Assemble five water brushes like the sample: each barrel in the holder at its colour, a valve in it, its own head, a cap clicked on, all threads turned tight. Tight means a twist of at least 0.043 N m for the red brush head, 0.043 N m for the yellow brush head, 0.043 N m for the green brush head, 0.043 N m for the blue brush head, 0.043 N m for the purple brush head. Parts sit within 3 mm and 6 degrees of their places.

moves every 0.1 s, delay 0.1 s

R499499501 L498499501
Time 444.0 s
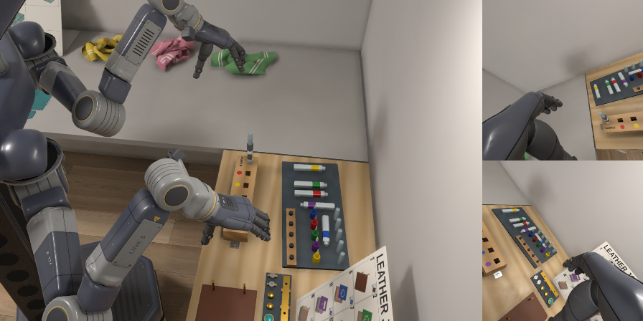C546 R498697388500600500596500529096t515488623i521606624m504606625r487607622l472604602e429696340 L487675498500600500404500471096t515512623i521394624m504394625r487393622l472396602e420673452

Rm500498500
Ri498500500m500481499r500489501l500498501 L499499501
Ri496500500m500456485r500458494l502476507
Ri495500500m502445462r502437467l506446496
Rm502458456r503449447l507439468
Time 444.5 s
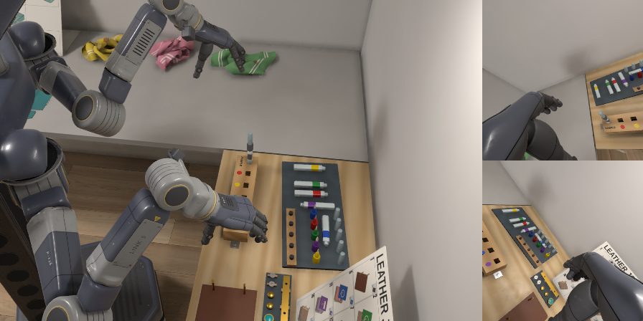C546 R498697388500600500596500529086t515488623i518605624m504573618r487578620l473590608e430696340 L487674498500600500404500471096t515512623i521394624m504394625r487393622l472396602e420673452

Ri498500500m502482469r502476456l505461455
Rr501496479l501489465
Rm500499494l500501483
Rm500500495r500500498
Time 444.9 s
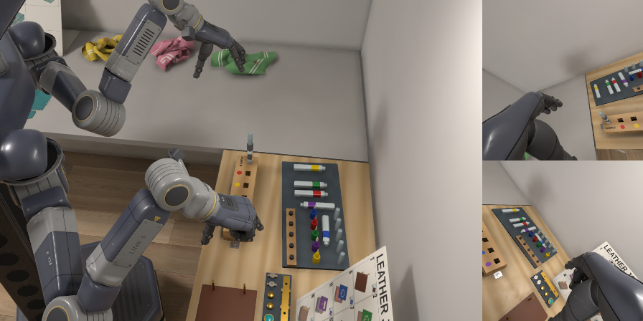C546 R498697388500600500596500529072t515488623i516605624m506544579r490539570l478539564e430696340 L487674498500600500404500471096t515512623i521394624m504394625r487393622l472396602e420673452

R498496500r500501496l501500497 L498497501
R498489500e500491500 L498490501e500491500
R499482501r500500498e500483500 L499482501e500483500
R499479501r500500499e500480500 L498479500e500480500
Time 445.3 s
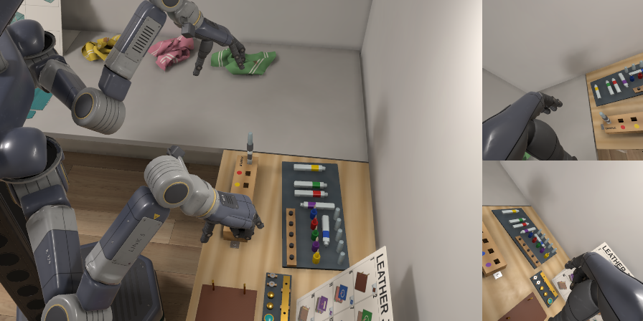C546 R498694387500600500596500529072t515488623i516605624m506544574r490540567l479539560e430695340 L487671498500600500404500471096t515512623i521394624m504394625r487393622l472396602e420671453

R498482501e500483500 L498483500e500483500
R499489501e499489501 L499489501e500489500
R499496501e500497501
L499500501
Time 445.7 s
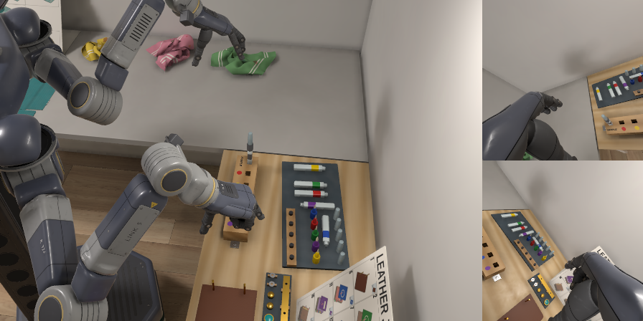C546 R498688388500600500596500529072t515488623i516605624m506544574r490540566l479539560e430687340 L487665498500600500404500471096t515512623i521394624m504394625r487393622l472396602e420663452

hold
hold
R499499502t500501500i500499500 L497499503
R503502510499496499500t500509501i500491501 L492499511
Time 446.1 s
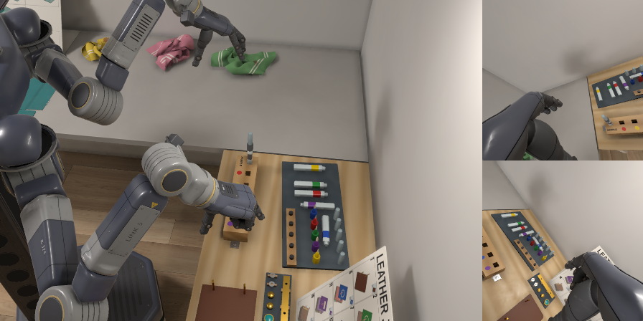C546 R498688388500600500596500529072t515488623i516605624m506544574r490540566l479539560e430687340 L487665498500600500404500471096t515512623i521394624m504394625r487393622l472396602e420664453

R508505520499492499500t500512501i500488501 L487499521
R511506525499491499500t500515501i500484501 L481500532
R512507527499491498500t500513500i500486500 L476500541e510492512
R515509535498487497500t500513500i500487500 L473499546e511489514
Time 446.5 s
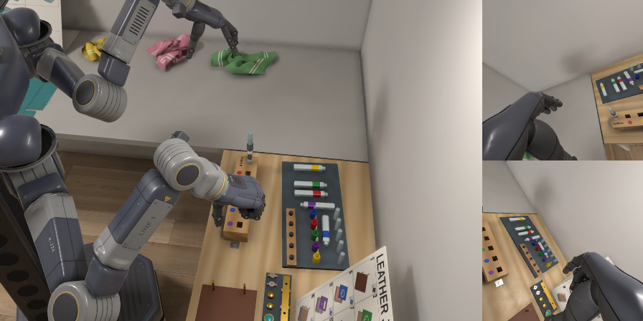C546 R502691396501600499592499539050t515502624i516590625m506544574r490540566l479539560e434688343 L481666508500600500404500471096t515512623i521394624m504394625r487393622l472396602e422663455

R519512543498484497500t500514500i500487500 L471499547e514488519
R522513548498483497500t500513500i500487500 L471499548500500500500e516488523
R522514548498482497500t500510500i500488500 L471499548e517488527
R522514548497482497500t500509500i500489500 L472500546e518492531
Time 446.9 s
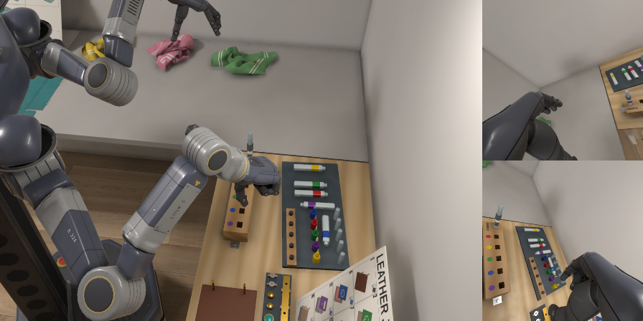C546 R511696414505600496580498560026t515518624i516573625m506544574r490540566l479539560e445689350 L469665528500600500404500471096t515512623i521394624m504394625r487393622l472396602e428658463

R522513548498482496500t500509500i499496500 L474500543
R522512547498482496500t500504500i499498500 L479499535
R521513547498482497500t501511497i501487496m500500499r500500499l500500499e524496531 L483499526
R522514547498482497500t500502500i500498500m501500500e523493533 L490499514
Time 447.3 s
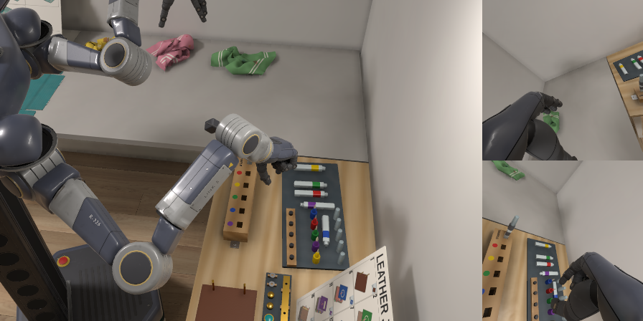C546 R522703435511599495560498580014t515526624i515567625m506544574r490540566l479539560e456689362 L460665545500600500404500471096t515512623i521394624m504394625r487393622l472396602e434654476

R522513547498483496500t501513497i502488497m500500499r500500499l500500499e522495538
R522513547498483496500t502526490i504477490m500500497r500500497l500500498e520496541
R521513545498483497500t500503499i500497499m499500500r500501500l501500500
R517510537499486497500t499489503i497513504r500500501l500500501
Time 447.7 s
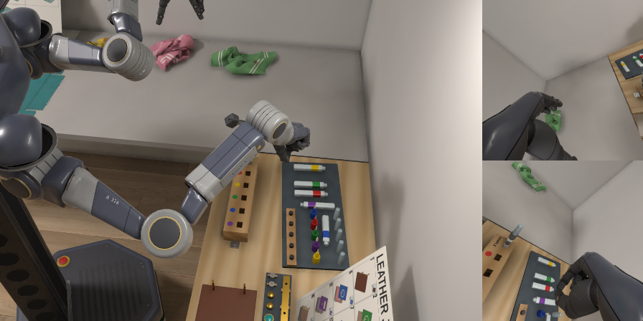C546 R532709456516599495537499593000t516541621i518551621m506544572r490540564l479539558e466686378 L458665547500600500404500471096t515512623i521394624m504394625r487393622l472396602e435652479

R512507529499489497500i498513504m500500502
R510506523499491498500i498509502
R509505521500492498500
R506503513500495499500i499501500
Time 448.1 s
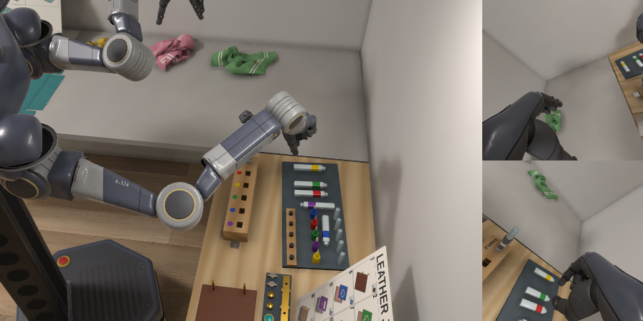C546 R538713468520598496521500598009t515530624i516564625m506544574r490540566l478539559e471683393 L458665547500600500404500471096t515512623i521394624m504394625r487393622l472396602e435652479

hold
hold
hold
R498499500
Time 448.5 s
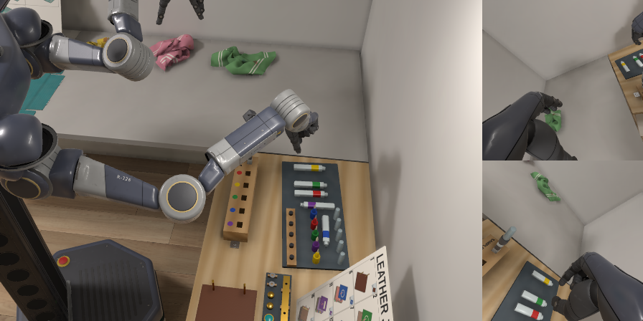C546 R540714470520598496518500598010t515529624i515564625m506544574r490540566l478539559e471683398 L458665547500600500404500471096t515512623i521394624m504394625r487393622l472396602e435652479

hold
R498498501 L498499501
hold
hold
R498499500
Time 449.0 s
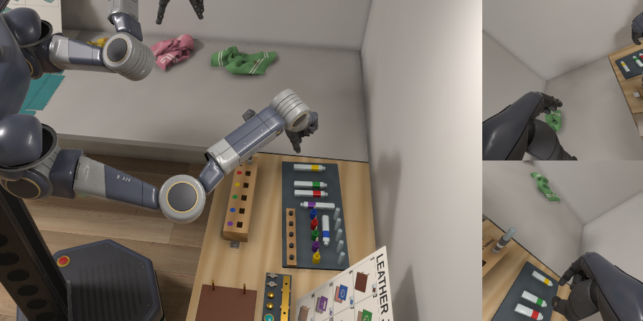C546 R540713471520598496518500598010t515529624i515564625m506544574r490540566l478539559e471683397 L458665548500600500404500471096t515512623i521394624m504394625r487393622l472396602e435652479

hold
hold
Le504508506
Le508517512
Le508518514
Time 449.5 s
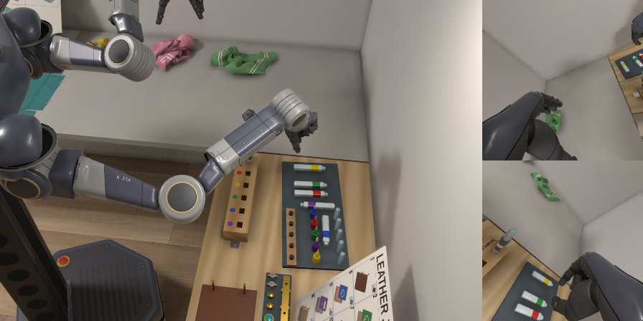C546 R539713470520598496518500598010t515529624i515564625m506544574r490540566l478539559e471683397 L458665547500600500404500471096t515512623i521394624m504394625r487393622l472396602e436654480

hold
hold
hold
hold
hold
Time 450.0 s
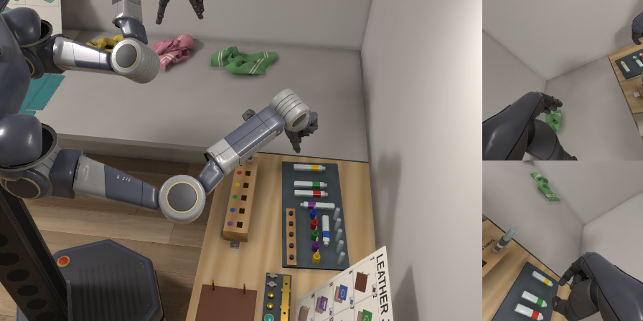C546 R539713470520598496518500598010t515529624i515564625m506544574r490540566l478539559e471683397 L458665548500600500404500471096t515512623i521394624m504394625r487393622l472396602e438658483

B501500501
B507496506
B519490515
B531484525
B539480531
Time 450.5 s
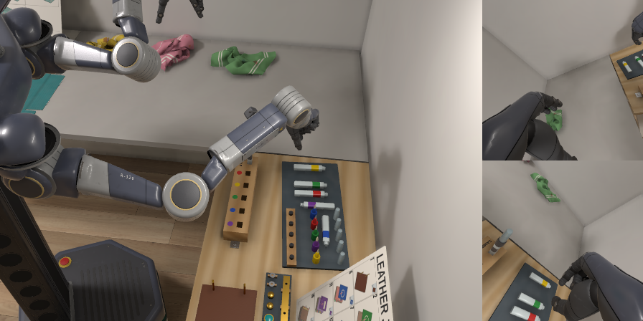C546 R542712474521598497516500599010t515529624i515564625m506544574r490540566l478539559e476683399 L458665549501600500405501469096t515512623i521394624m504394625r487393622l472396602e441658484

B539480531
B533483526
B522489517
hold
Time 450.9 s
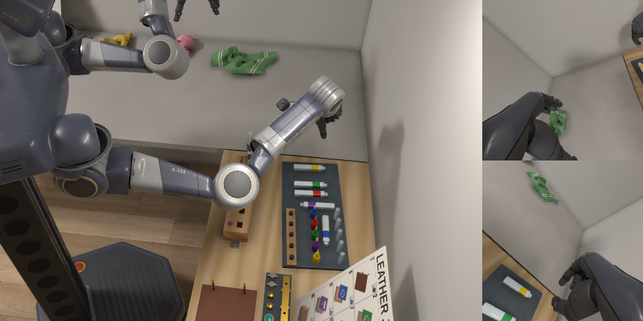C546 R559714486520598498507500600010t515529624i515564625m506544574r490540566l478539559e498683406 L471666554499600500408499460096t515512623i521394624m504394625r487393622l472396602e456658488

hold
R495497499500500499500
hold
R503503500
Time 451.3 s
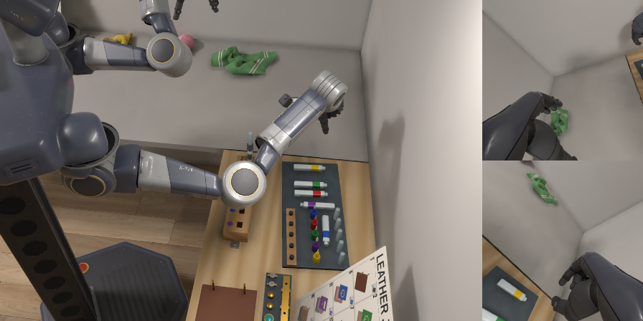C546 R559712488521598499506500600010t515529624i515564625m506544574r490540566l478539559e501683407 L468665555501600500409500459096t515512623i521394624m504394625r487393622l472396602e457658489

hold
hold
hold
hold
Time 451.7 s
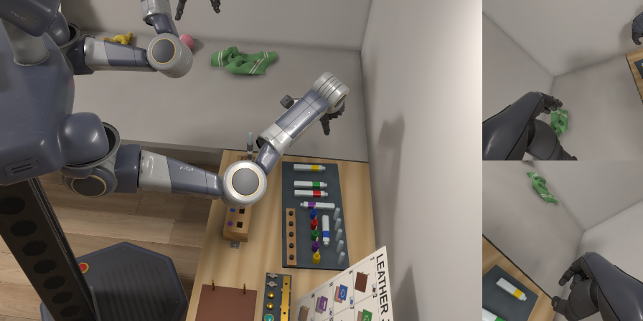C546 R560714488521598499506500600010t515529624i515564625m506544574r490540566l478539559e501683407 L470665555500600500409500459096t515512623i521394624m504394625r487393622l472396602e457658489

hold
R499509500
R500520501
R500533500
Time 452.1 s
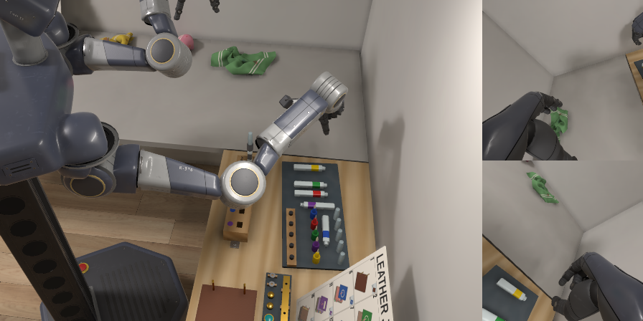C546 R560715488521598499506500600010t515529624i515564625m506544574r490540566l478539559e501684407 L470665555500600500409500459096t515512623i521394624m504394625r487393622l472396602e457658488

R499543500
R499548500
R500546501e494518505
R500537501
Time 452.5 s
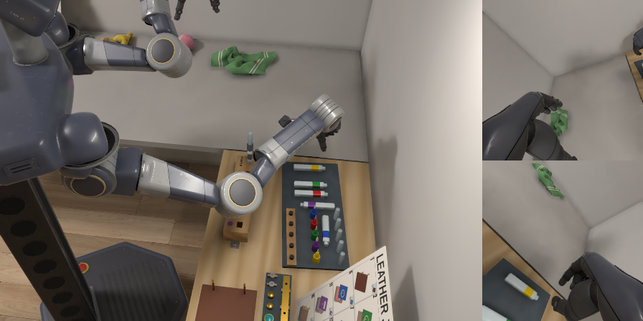C546 R560732488521598499506500600010t515529624i515564625m506544574r490540566l478539559e498693408 L470665555500600500409500459096t515512623i521394624m504394625r487393622l472396602e457658488

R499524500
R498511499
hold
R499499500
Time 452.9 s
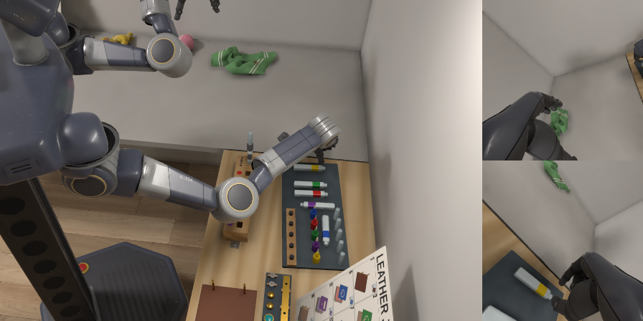C546 R560744489521598499506500600010t515529624i515564625m506544574r490540566l478539559e496697409 L470665555500600500409500459096t515512623i521394624m504394625r487393622l472396602e457658488

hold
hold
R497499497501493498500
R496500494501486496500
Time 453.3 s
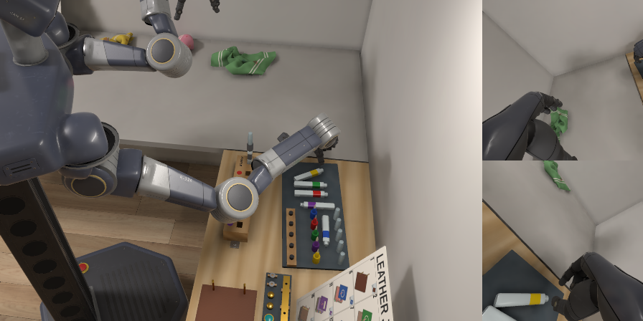C546 R560744489521598499506500600010t515529624i515564625m506544574r490540566l478539559e496697409 L470665555500600500409500459096t515512623i521394624m504394625r487393622l472396602e457658488

R496501493501484496500
R496502494501484496500
R495503494501483495500
R495504495501483495500
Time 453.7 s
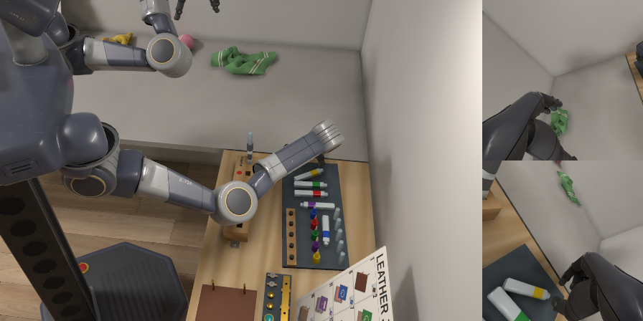C546 R560745487526597504487499599010t515529624i515564625m506544574r490540566l478539559e496699408 L470665555500600500409500459096t515512623i521394624m504394625r487393622l472396602e457658488

R497506496501484496500
R498508498501486496500
R498513498500492497500
R498517499
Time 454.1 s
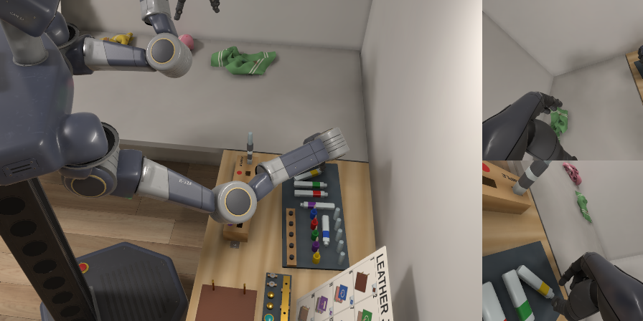C546 R559748485530594514461499592010t515529624i515564625m506544574r490540566l478539559e496699409 L470665555500600500409500459096t515512623i521394624m504394625r487393622l472396602e457658488

R498515500
R498509500500500500500
R499504499
R499500500
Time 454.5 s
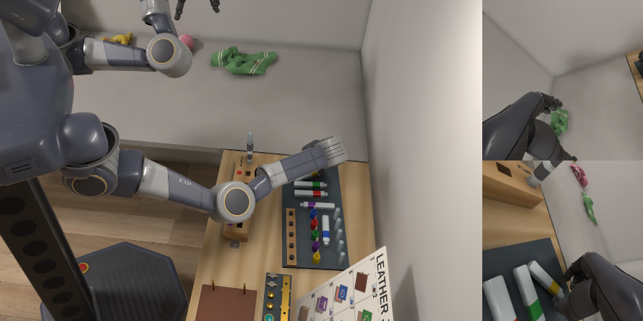C546 R558754485531594514458500591010t515529624i515564625m506544574r490540566l478539559e494701411 L470665555500600500409500459096t515512623i521394624m504394625r487393622l472396602e457658488

hold
Rt500504500i500497500
Ri501496500
Rt500504500i501496500
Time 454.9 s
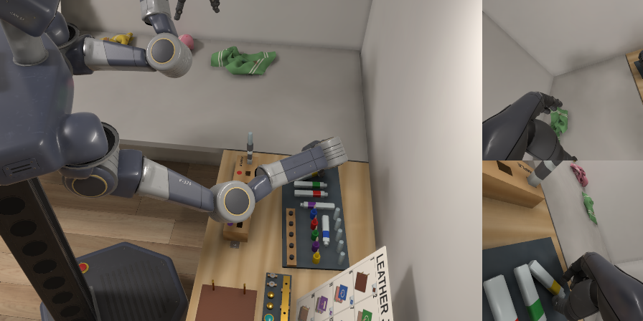C546 R559754485531594514459500591008t515531624i515563625m506544574r490540566l478539559e495701411 L470665555500600500409500459096t515512623i521394624m504394625r487393622l472396602e457658488

Rt500499500i500499500
Rt500504499i500496499r500500499
Rt501508497i501491497m500500497r500500497l501500497
Rt501511497i501489497
Rm500500497r500500497
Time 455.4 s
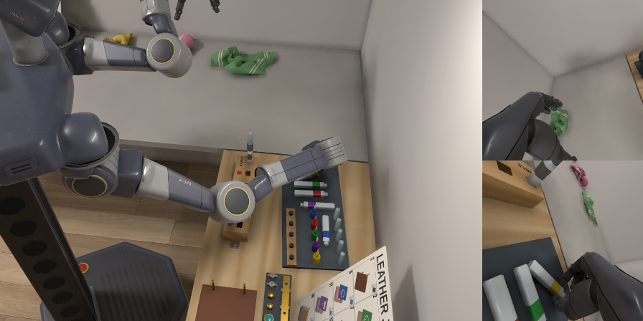C546 R559754485531594514459500591005t515532624i516561625m506544573r490540565l479539559e495701411 L470665555500600500409500459096t515512623i521394624m504394625r487393622l472396602e457658488

Rt501510497m500500497r500500497l501500498
Rm500500497l501500498
Rm500500497r500500497l500500498
R498498499m500500497r500500497l500500498
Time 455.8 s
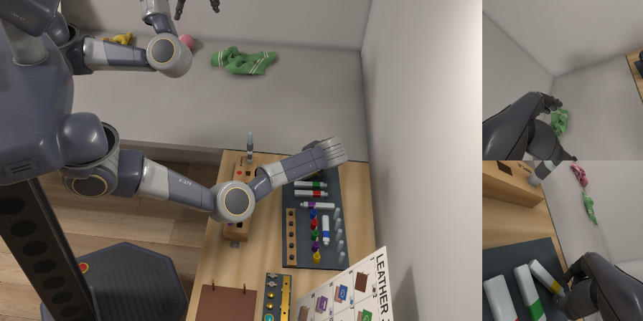C546 R559754485531594514459500591005t515533624i515561625m506544569r490540561l479539555e494701411 L470665555500600500409500459096t515512623i521394624m504394625r487393622l472396602e457658488

R498491499
R496484497500500499500i502490496m500500497r500501498l500501498e503495491
R490482491500503496500
R484485486501506493500m500500497r500501498l500501498
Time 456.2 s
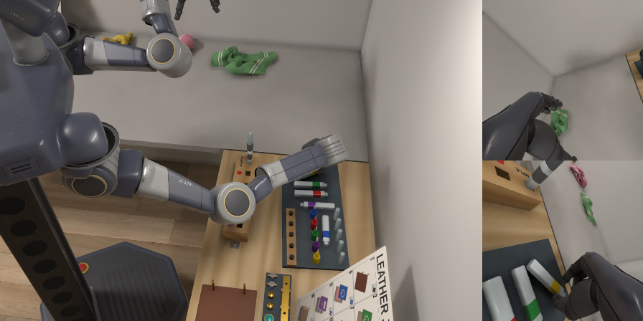C546 R558751484531594514458500591005t516533624i515561625m506544566r490540558l479540553e495701408 L470665555500600500409500459096t515512623i521394624m504394625r487393622l472396602e457658488

R480488483502509490500
R478489483502511488500
R476491484502512487500i501490497m500501499r499502499l500501499
R476493485502512486500
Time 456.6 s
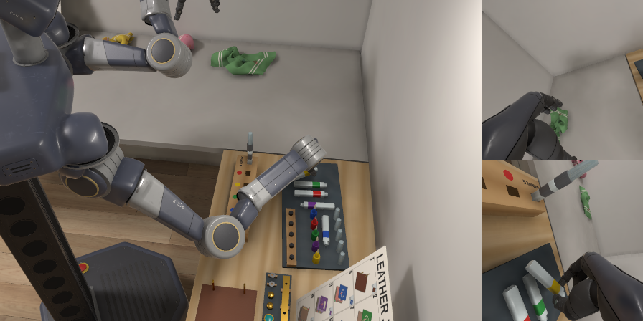C546 R551746477546588511471503596005t516533624i516561625m506544563r491541557l479541551e488709391 L470665555500600500409500459096t515512623i521394624m504394625r487393622l472396602e457658488

R476494485502511486500
R475495485502511486500
R475497485502512486500
R475499485502512486500
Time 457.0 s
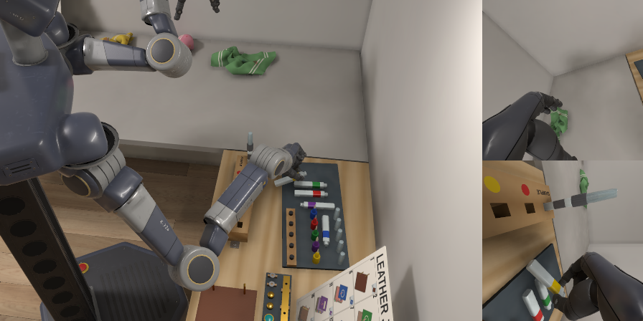C546 R543743471563578505487504599005t516533624i515561625m507545563r490542556l478542551e473721380 L470665555500600500409500459096t515512623i521394624m504394625r487393622l472396602e457658489

R475503487502512486500e445533505
R474507488501512486500e436533515
R478503493501509493500
R484497498501505504500
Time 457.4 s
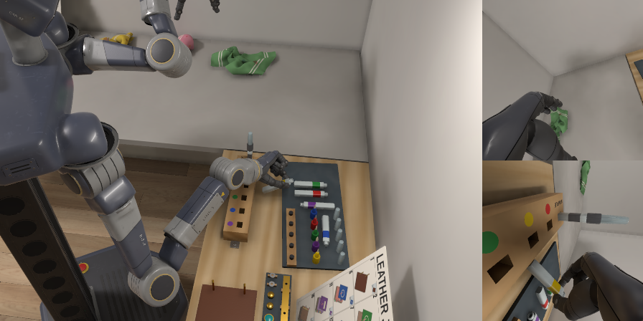C546 R531744463579561493508501600005t516533624i515561625m507545563r490542556l478542551e448736382 L470665555500600500409500459096t515512623i521394624m504394625r487393622l472396602e457658489

R488494499501502512500
R491492500502500516500
R492489501502500518500
R492488501502500519500
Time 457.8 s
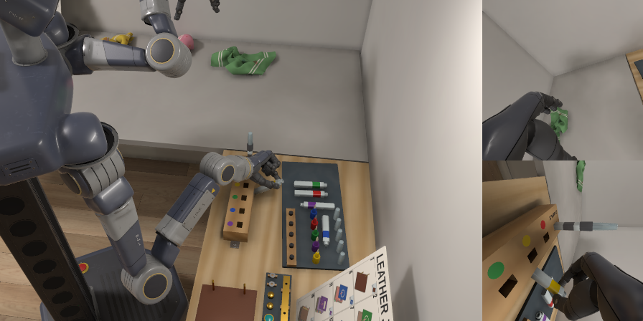C546 R525742463569572492512500599005t516533624i515561625m507545563r490542556l478542551e450736383 L470665555500600500409500459096t515512623i521394624m504394625r487393622l472396602e457658489

R491489501502500519500
R491490501502500519500
R491490501502500519500
R492491501503500519500
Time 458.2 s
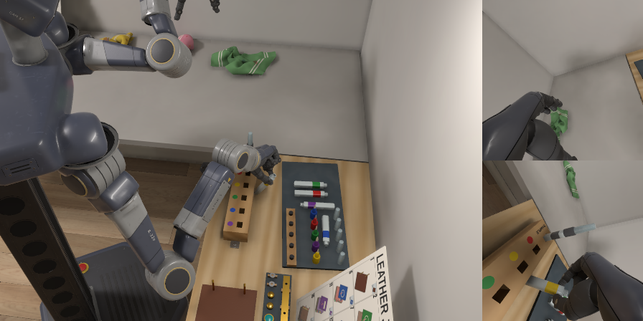C546 R521738464546588494512500599005t516533624i515561625m507545563r490542556l478542551e463729383 L470665555500600500409500459096t515512623i521394624m504394625r487393622l472396602e457658489

R491493501503500518500
R490494501502500518500
R489494501502500519500
R487495501502500519500
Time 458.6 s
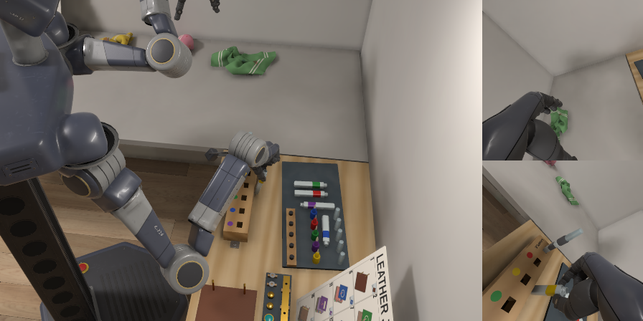C546 R517735464520598498512500599005t515533624i515561625m507545563r490542556l478542551e471725384 L470665555500600500409500459096t515512623i521394624m504394625r487393622l472396602e457658489

R489492501502500514500
R494486501501500506500e511491500
R495482500e511489499
R493481500500500500500
